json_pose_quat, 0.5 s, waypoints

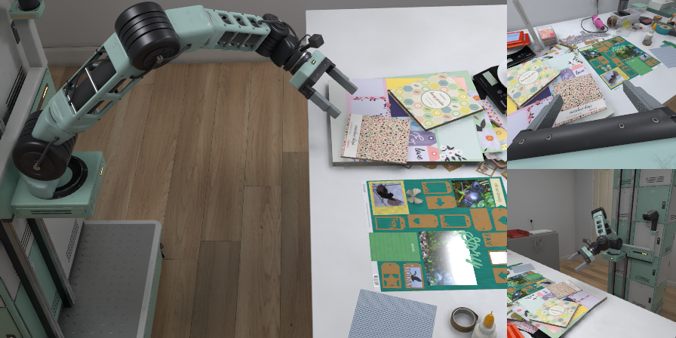R 878 10 148, 75 -41 -52, -37 -91 19, 110. Camera 784 -1249 1220, -7 70 -71, 100 4 -6
{"arm": {"position": [0.878, 0.010, 0.148], "rotation": [0.176, 0.864, -0.119, 0.457], "gripper": 0.110}}

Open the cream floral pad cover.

{"arm": {"position": [0.933, 0.135, 0.110], "rotation": [0.004, 0.887, -0.007, 0.461]}}
